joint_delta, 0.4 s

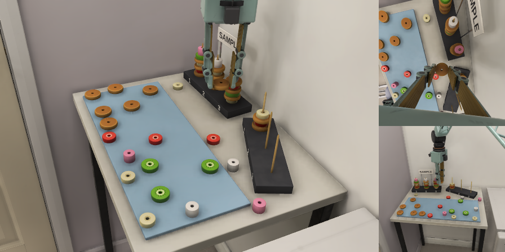R joints 61 55 72 1 53 -41, 504 -837 145, 1 1 -100, -35 -94 -1, 45. Torso joints 222. Camera -300 -356 659, 73 -36 -58, -42 -91 2

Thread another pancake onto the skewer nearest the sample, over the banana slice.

R552508448494545347499
